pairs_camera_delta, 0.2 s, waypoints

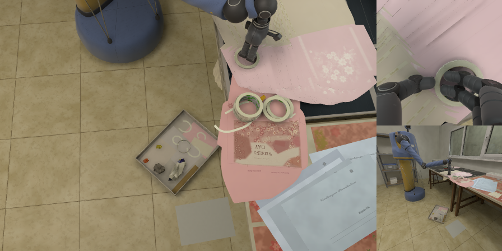R 254 -294 1331, 2 35 94, -51 81 -29, 12, tips 0 -19 157, 15 18 159, -15 13 159. Camera 1894, 2 -34 -94

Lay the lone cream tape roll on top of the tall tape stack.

position x=+1 y=-4 z=-9 rotation rx=+0.0 ry=+0.2 rz=+0.0 grip=-12 thumb thumb_x=+0 thumb_y=+6 thumb_z=-3 index index_x=+0 index_y=-5 index_z=-2 middle middle_x=+0 middle_y=-6 middle_z=-3
